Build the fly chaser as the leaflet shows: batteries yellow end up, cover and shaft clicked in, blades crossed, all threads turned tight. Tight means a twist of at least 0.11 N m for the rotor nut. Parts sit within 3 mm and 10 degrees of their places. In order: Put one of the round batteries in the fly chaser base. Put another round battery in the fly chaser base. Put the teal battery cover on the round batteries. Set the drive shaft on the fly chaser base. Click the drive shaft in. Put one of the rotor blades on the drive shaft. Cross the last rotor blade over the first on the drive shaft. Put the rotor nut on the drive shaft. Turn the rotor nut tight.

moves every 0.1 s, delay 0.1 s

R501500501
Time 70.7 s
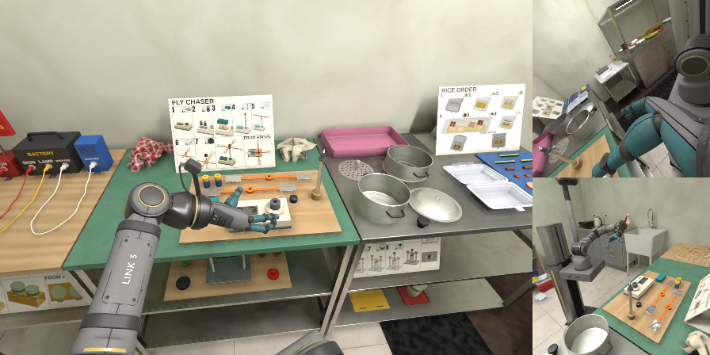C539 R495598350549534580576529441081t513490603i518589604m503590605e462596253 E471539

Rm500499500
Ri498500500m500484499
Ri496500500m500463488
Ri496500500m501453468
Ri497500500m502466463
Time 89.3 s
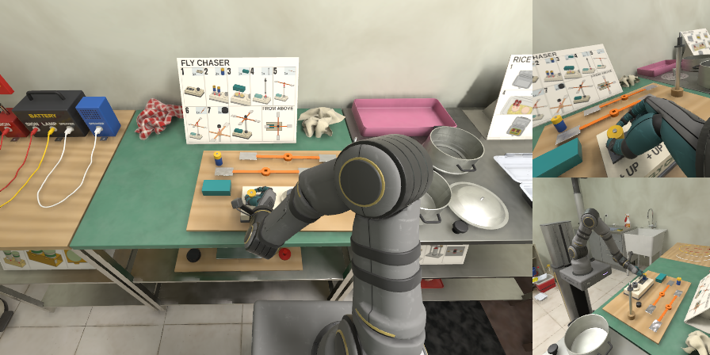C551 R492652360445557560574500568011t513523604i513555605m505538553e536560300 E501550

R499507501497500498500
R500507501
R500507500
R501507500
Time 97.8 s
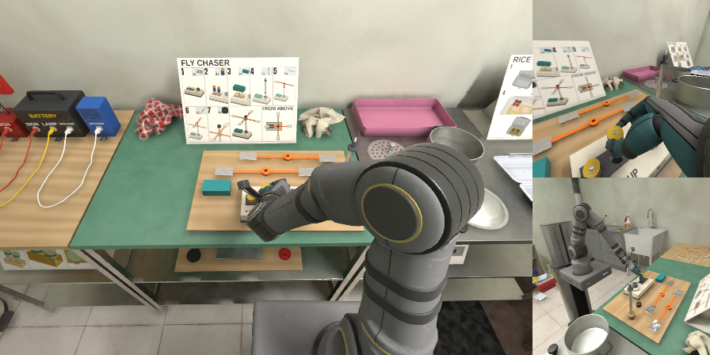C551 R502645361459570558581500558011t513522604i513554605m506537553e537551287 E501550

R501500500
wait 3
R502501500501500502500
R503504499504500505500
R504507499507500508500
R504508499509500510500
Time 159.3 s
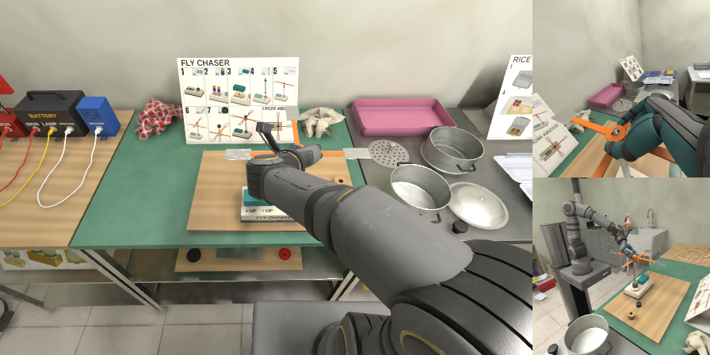C551 R521608361486559579599503516018t513518604i512560605m505537553e536546257 E501550

R502489501t500495500i500504500
R503484501t500493500i500506500m500500504
R508479502500502501500i500506500m500499506
R514473503501504501500m500499506
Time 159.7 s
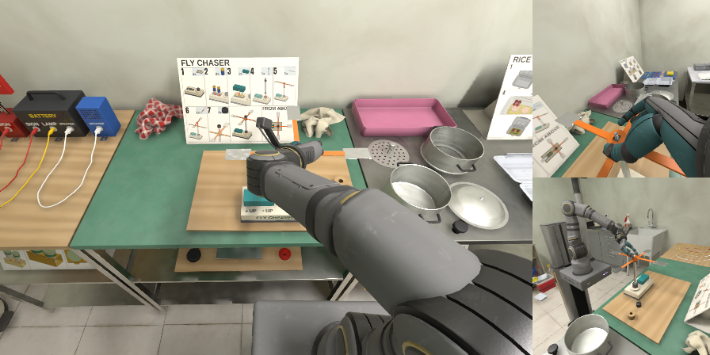C551 R521604361486559579599503516026t513513604i512566605m505537556e536546255 E501550

R522465505502507502500m500500505
R530458507503509502500
R537453509504510503500
R543452509504510503500
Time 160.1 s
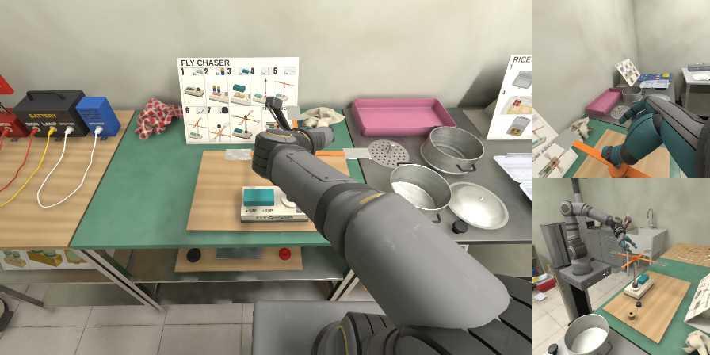C551 R528593363490557582600505509029t513511604i512568605m505536562e536547251 E501550

R549459508503508502500t500499501
R554469505
R560485503501501500500
R564499500500497499500
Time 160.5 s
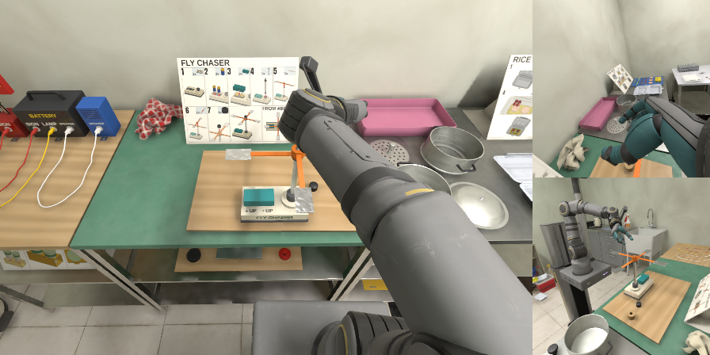C551 R544580365496555584600507501030t513510605i512568605m505536562e537547248 E501550

R566513498498494498500
R566522496497492497500
R564529494496490497500
R561534492496489497500
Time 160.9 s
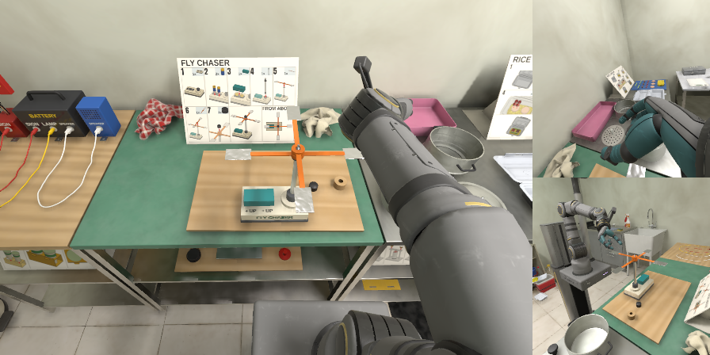C551 R565584364491556582600505507030t513510605i512568605m505536562e538548245 E501550

R554536490496488497500
R544538489496488497500
R529538489496488497500
R516540488496488497500
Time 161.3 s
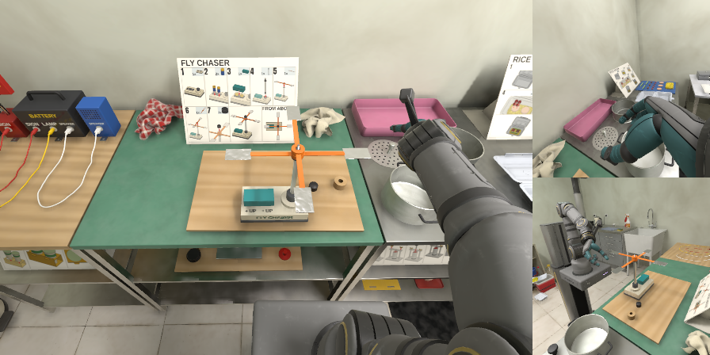C551 R581596361482561578598502521030t513510605i512568605m505536562e540547247 E501550

R502545487495487496500
R493552487494485496500
R484556489494484496500
R479557494494484496500
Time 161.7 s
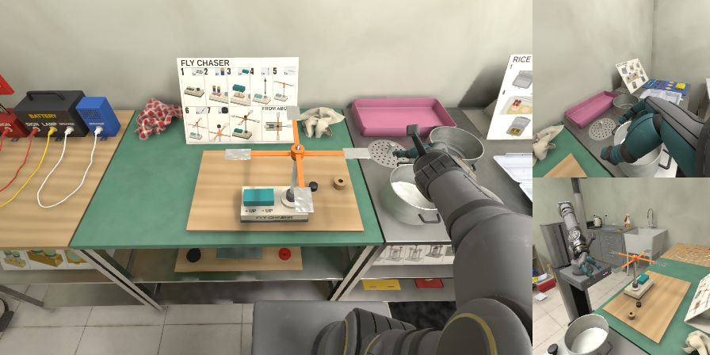C551 R582611357474566571594499535030t513510605i512568605m505536562e537547252 E501550

R472555502494484495500
R467553510493483495500
R462551519493482495500
R460548525493482495500
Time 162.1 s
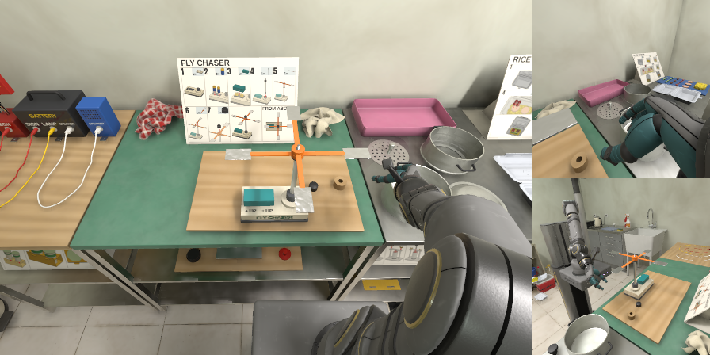C551 R573629357465572560585498552030t513510605i512568605m505536562e540546264 E501550

R462543527494484496500
R465537527495486496500e524509542
R467534527495486497500e511511543
R466533529495486496500e500514546
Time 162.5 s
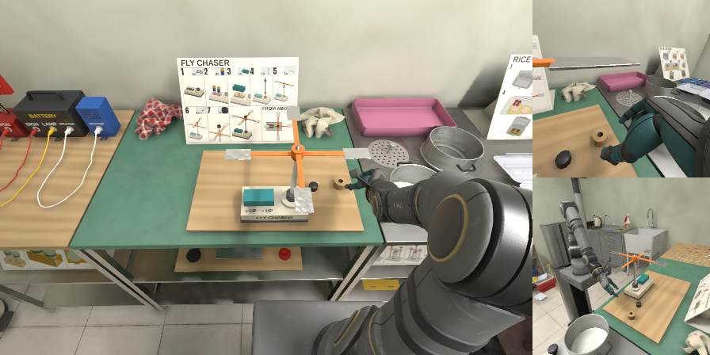C551 R560643365459577548575498567030t513510605i512568605m505536562e549548277 E501550

R465534529495486496500e494517546
R469529527496488496500e493516540
R474524522496490497500e492515532
R481517517497493498500e493511523
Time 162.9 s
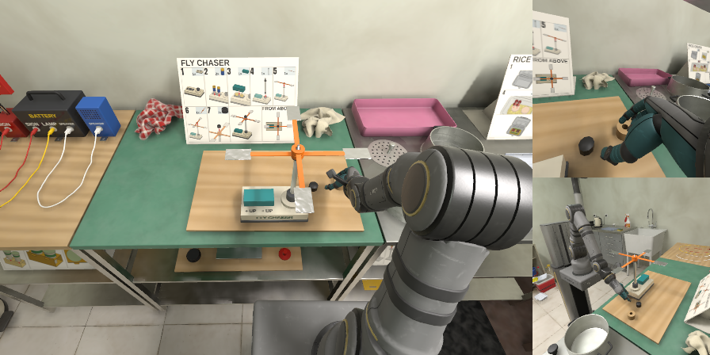C551 R549653374456582537563499577030t513510605i512568605m505536562e548554291 E501550

R487512511498495499500e494508515
R493506506
hold
hold
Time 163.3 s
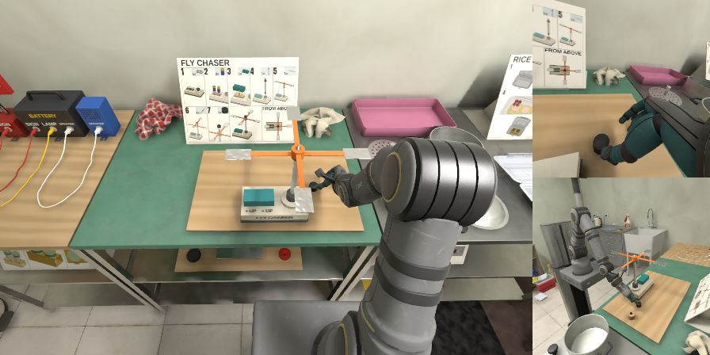C551 R545657377455583533559500581030t513510605i512568605m505536562e546556295 E501550

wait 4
R500501501t500501499i501498500
R499504502t500501500i501499501
R498508503t500501500
R496512504e491507512
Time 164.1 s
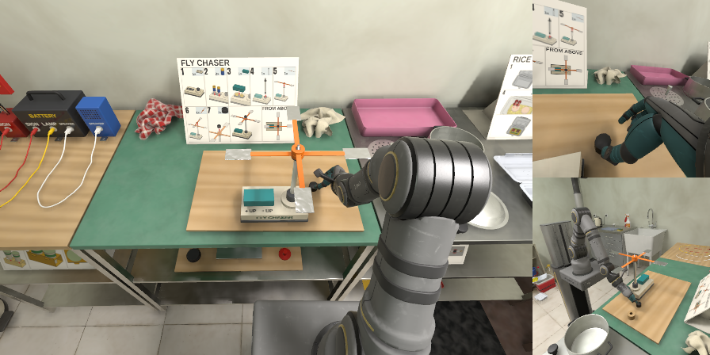C551 R544658378455583533559500581029t513510605i513567606m505536562e546556296 E501550

R495516505
R493519506
R493519506e485513517
R494516505e483512515
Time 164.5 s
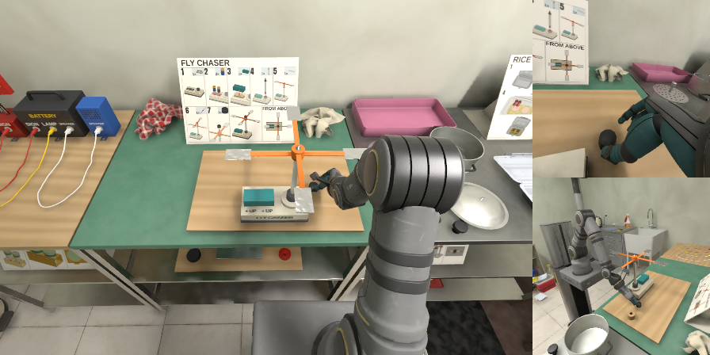C551 R543663379455583533559500581029t513511605i513567606m505536562e543559300 E501550

R495513504
R497508503
R499505502
hold
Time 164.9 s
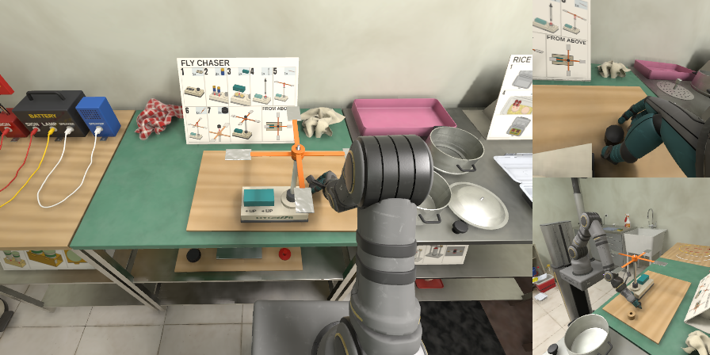C551 R541668380455583533559500581029t513511605i513567606m505536562e539563304 E501550

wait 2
Rt500502500i500497500
Rt500505500i500495500
Ri500495500
Rt500505500i500493500
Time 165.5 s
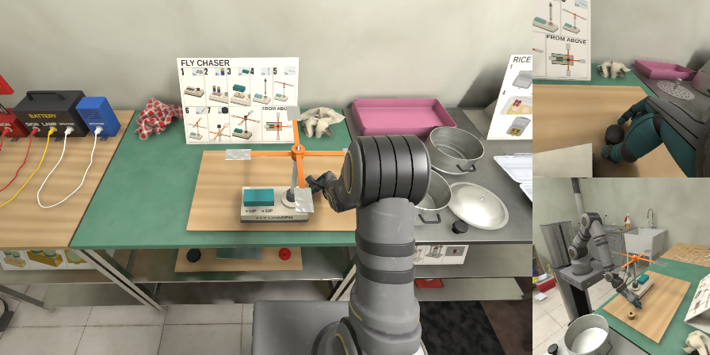C551 R541668380455583533559500581024t513514605i513564606m505536562e539563304 E501550

Rt500504500i500493500
Rt500504500i500493499
Rt500505500i500493500
Rt500502499i500496499
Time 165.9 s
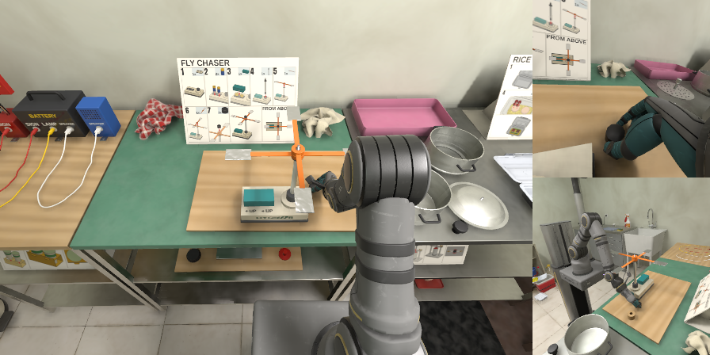C551 R541668380455583533559500581017t513517605i513557606m505536562e539563304 E501550

Rt500506499i501493498m500500499
R500500500t500509498i501491497m500500497
R500499500
R500496500m500500497
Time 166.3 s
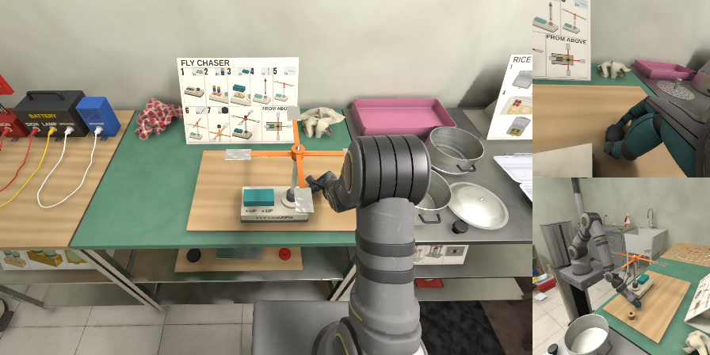C551 R541668380455583533559500581015t513518605i513555605m505537560e539563304 E501550

R501493499t501509498i501492498m500500497e495496495
R502490497
R504488493
R510484486m500500497
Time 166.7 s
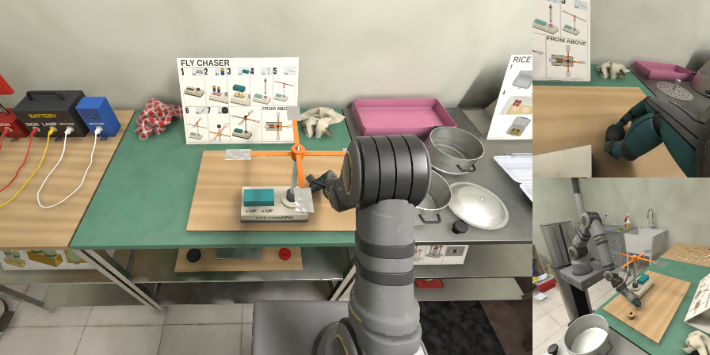C551 R541666380455583533559500581015t513518604i513555605m506537557e538561302 E501550

R515479478500499500500
R521473468
R526467460500498500500
R531461456500498500500t500509499m500501499
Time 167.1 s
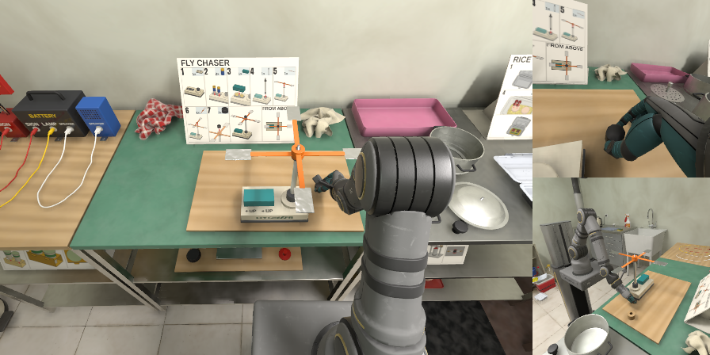C551 R546659372455583533559500581015t513518604i513555605m506537554e542554292 E501550

R534457457500497500500
R537452463500497500500
R539449471500496500500
R542446481499496500500
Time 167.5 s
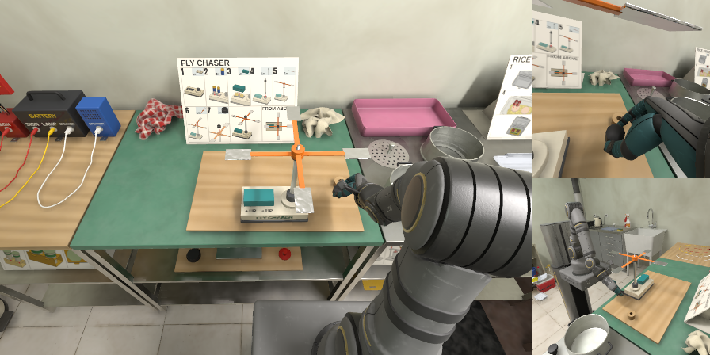C551 R556644359454583532556499583015t513518605i513555605m506538553e545547273 E501550

R543444489499496500500
R541441498499496500500
R537439505499496500500
R527441512
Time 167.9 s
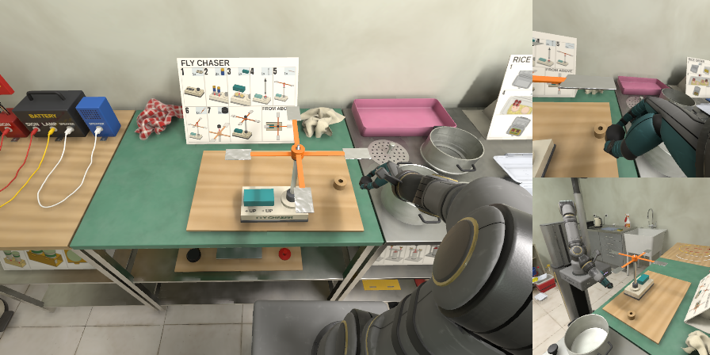C551 R570626356452583530552499585015t513518605i513555605m506538553e545546263 E501550

R517446516499497500500
R504455518499497500500
R492463518499497500500
R475471515500496500500
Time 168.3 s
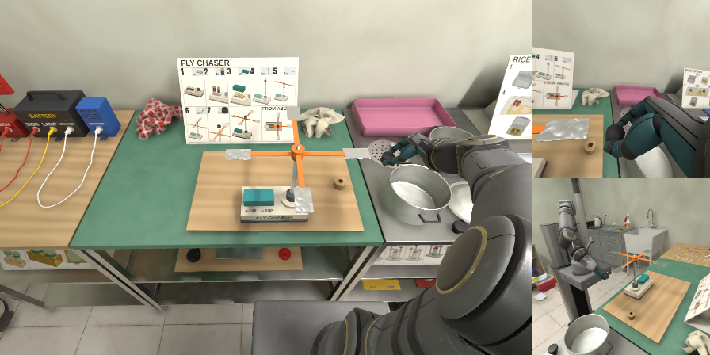C551 R575609360451583527549500587015t513518605i513555605m506538553e545546263 E501550

R461476511500496500500
R446482507501496500500
R437486503500496500500
R430490500500496500500
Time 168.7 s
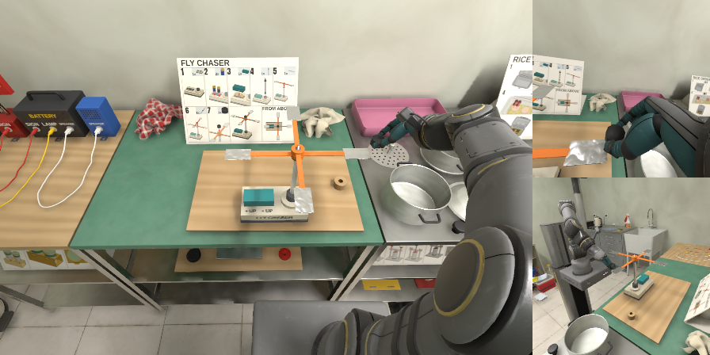C551 R562601364450583525545500589015t513518605i513555605m506538553e542546258 E501550

R429492498500496500500
R430495497500496500500
R434497496500496500500
R443499496
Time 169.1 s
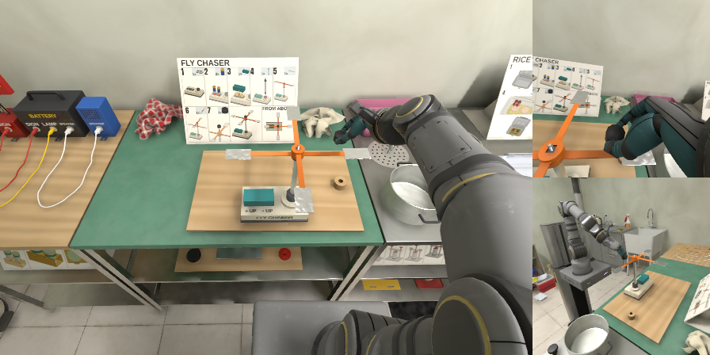C551 R539599363450583523542500591015t513518605i513555605m506538553e539547251 E501550

R454500496500497500500
R466500497
R477500498
R487500499
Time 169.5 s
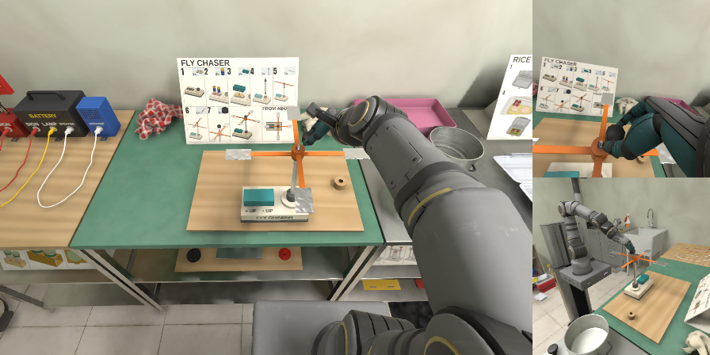C551 R524599362449583522539500592015t513518605i513555605m506538553e538547249 E501550

hold
hold
hold
hold
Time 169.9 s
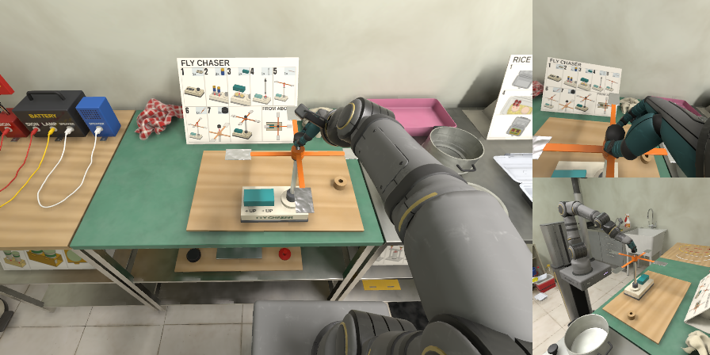C551 R521599361449583522539500592015t513518605i513555605m506538553e537547249 E501550

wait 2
R501501502
R500503503
R500505504
R500506504499500501500
R501507503
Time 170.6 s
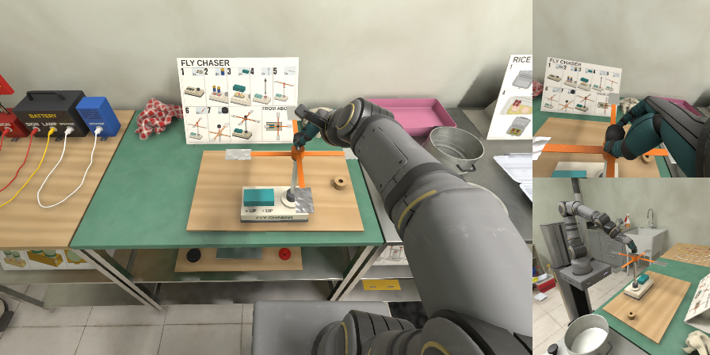C551 R521600362449583522539500592015t513518605i513555605m506538553e538547250 E501550

R501507502t499509498m500500499
R501507501
R500506501
R500506501
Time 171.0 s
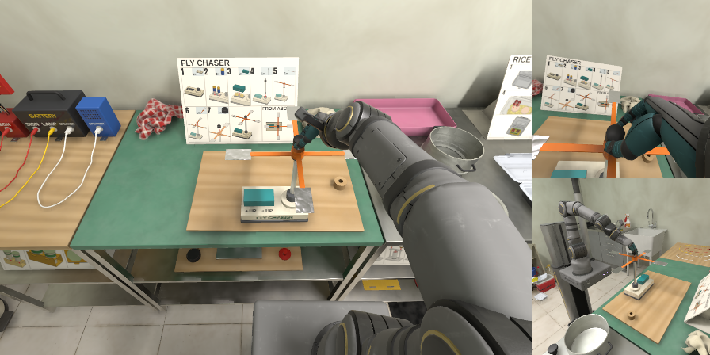C551 R521602362448583521539501592015t512518605i513555605m506538553e538547251 E501550

R501507501
R501506500
R501504500
hold
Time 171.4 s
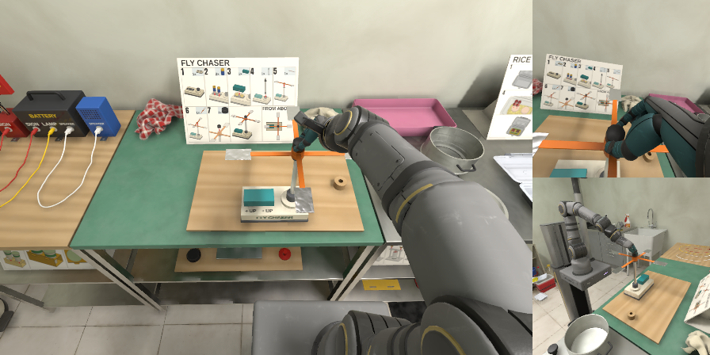C551 R521604362448583521539501592015t512518605i513555605m506538552e538547252 E501550

hold
R501501501500498499500t500507499i500494499
R501501502500495498500t500502500i500498500
R501501502500491497500t500499500i500501500
R500501502499488497500t500499500
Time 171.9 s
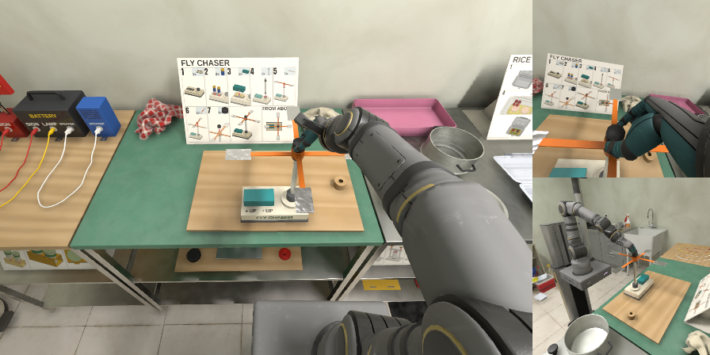C551 R521604362449584520536500593016t513518605i513556606m506538552e539546253 E501550

R500500502499484496500t499498500i500502500
R500499503499480495500t499498500i500503500
R500499503499472493500t500495500i500507500m500500502
R499499504500464491500t500497500i500507500m500499505
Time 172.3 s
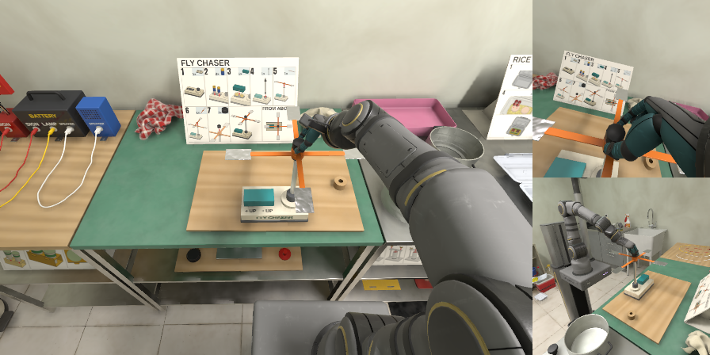C551 R521604362450586510518500598020t512515605i513558606m506538552e541546257 E501550

R499499503501459489500t500499500m500498506
R498499503502457488500m500499506
R498499502503456488500m500500505
R498499502504456489500
